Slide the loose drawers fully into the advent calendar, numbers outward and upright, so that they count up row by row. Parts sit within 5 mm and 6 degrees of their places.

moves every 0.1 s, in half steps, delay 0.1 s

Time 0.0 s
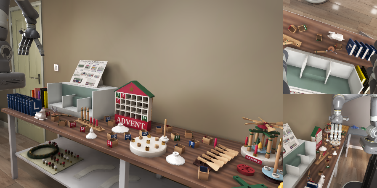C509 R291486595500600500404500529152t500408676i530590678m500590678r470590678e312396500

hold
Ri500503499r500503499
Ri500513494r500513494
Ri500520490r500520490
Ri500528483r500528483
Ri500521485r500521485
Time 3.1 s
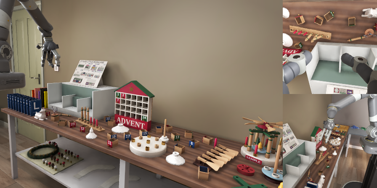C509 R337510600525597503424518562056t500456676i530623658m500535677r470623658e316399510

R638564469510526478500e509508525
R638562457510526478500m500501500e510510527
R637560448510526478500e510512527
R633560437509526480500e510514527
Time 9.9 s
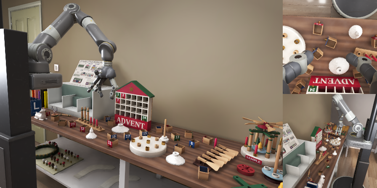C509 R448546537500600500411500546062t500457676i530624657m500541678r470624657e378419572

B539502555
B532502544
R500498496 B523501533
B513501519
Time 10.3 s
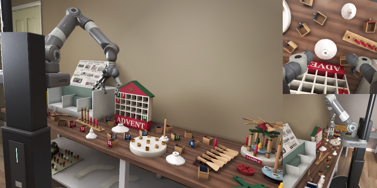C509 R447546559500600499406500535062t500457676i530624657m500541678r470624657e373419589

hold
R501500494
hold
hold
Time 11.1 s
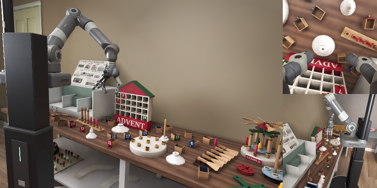C509 R447546561500600500406500534062t500457676i530624657m500541678r470624657e373419590

R507526465508502498500
R511538446511502495500
R516546434514502496500
R515554425517504494500e601526480
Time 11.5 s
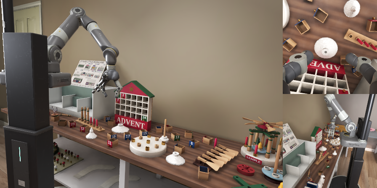C509 R449554550502600507406500535061t500457676i530624657m500541678r470624657e386419585

R514558416518506491500e609556498
R512560413518506491500e621578498
R509560412520506490500e629590484
R504560411521508489500e631600464
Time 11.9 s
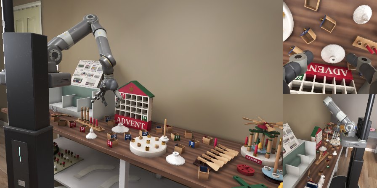C509 R453569530510597523408500540061t500457676i530624657m500541678r470624657e413434583

R498558409523508488500e630606444
R495560412523508488500e625614421
R494564414525508487500e615618401
R494570422525508487500e597622386
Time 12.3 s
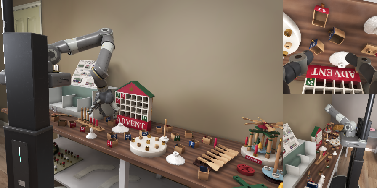C509 R452581513519591537411500545061t500457676i530624657m500541678r470624657e440459567

R495576430525506487500e577620377
R499574456521504489500e551588389
R505570481514504492500e528556419
R507554500507502496500e512540467
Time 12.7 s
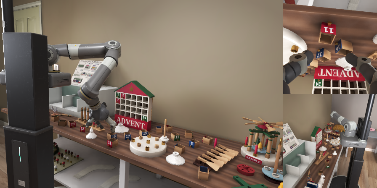C509 R453597503527582550413500549061t500457676i530624657m500541678r470624657e452479544

R506538510e504526495
R504520510e500512504
hold
hold
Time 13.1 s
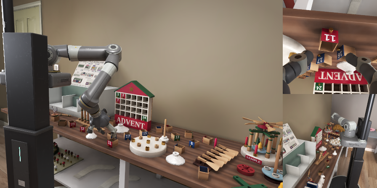C509 R453602504528582550413500548061t500457676i530624657m500541678r470624657e452482543

hold
R505520509500502500500
R510542517m500499500
R513550520t500504500i500499501m500494499r500499501
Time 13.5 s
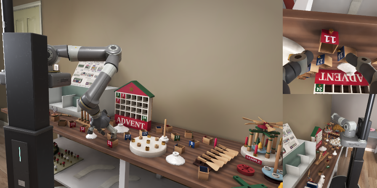C509 R455606506528582550413500549061t500457676i530624657m500541678r470624657e452485544

R513546520t500503500i500501500m500496500r500501500
R508540516t500506499i500499501m500492498r500499501
R507530515t500513497i500494505m500481495r500494505
R504516507t500501500i500500499m500501500r500500499
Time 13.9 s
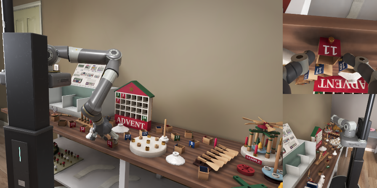C509 R457615510528582550413500549044t500463675i530621661m500530676r470621661e452491545

R501504502499500498500i500503497m500507502r500503497
Ri500507494m500510503r500507494
Rt500503501m500498501
Rt500511500m500488500
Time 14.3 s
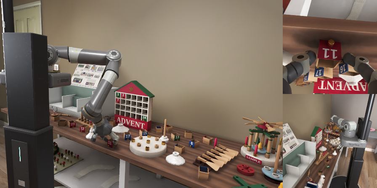C509 R457616510529582550413500549051t500462676i530622660m500536678r470622660e452491545

Rt500512500
Rt500512500m500489500
Rt500509497i500499500m500483494r500499500
Rt500519492i500496503m500466485r500496503
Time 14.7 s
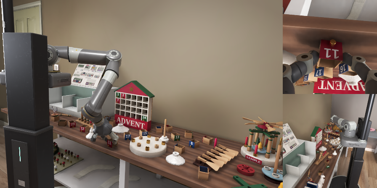C509 R457616510529582550413500549039t500468677i530623659m500531679r470623659e452491545

Rt500529487i500493506m500453476r500493506
Ri500493505m500456478r500493505
Rt500531487i500494504m500455478r500494504
Rt500531488i500495504r500495504
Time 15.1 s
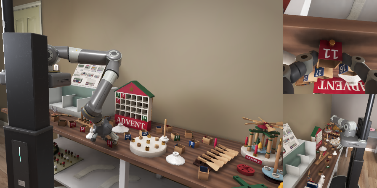C509 R457616510529582550413500549037t500468675i530612667m500528678r470612667e452491545

Ri500492505r500492505
R501496502
R501480502
R502462508i500495502r500495502e495474519
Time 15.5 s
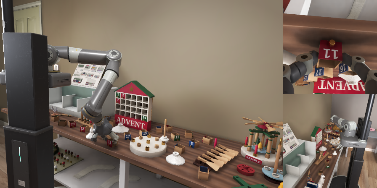C509 R457614510529582550413500549037t500468675i530605672m500528678r470605672e452489546

R509444523500498500500
R519434538500496500500i500495502r500495502
R526432554500494500500i500494503r500494503
R532434567500492500500
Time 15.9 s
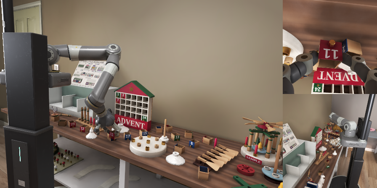C509 R461601518527582550412501547037t500468675i530599674m500528678r470599674e449477556

R534438575
R536442574500496500500e456442569
R537444576e452446567
R535446577501498502500e450446559
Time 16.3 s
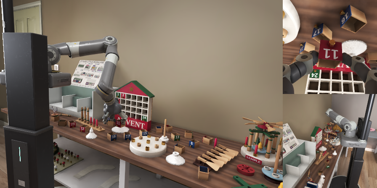C509 R469587535526582551410501544037t500468675i530596676m500528678r470596676e439464572

R537448578500498500500e448450553
R539452579500496500500
R540456581502496499500
R541458583502494499500
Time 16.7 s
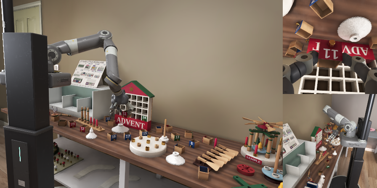C509 R477577552524582552409500542037t500468675i530595676m500528678r470595676e428454582

R544464583502494499500e458478535
R546472582502496499500
R541484574
R535492561500498500500
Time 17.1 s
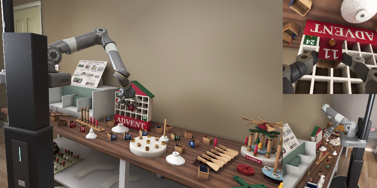C509 R486570570523582553408500539037t500468675i530595676m500528678r470595676e420450589

R526496545
R519498531
R509500515
hold
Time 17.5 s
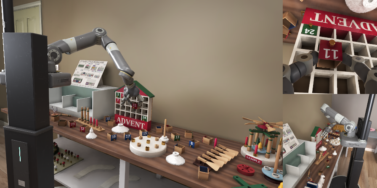C509 R491570577522582553408500538037t500468675i530595676m500528678r470595676e418450591

hold
hold
hold
R503500501
R505498504501502497500
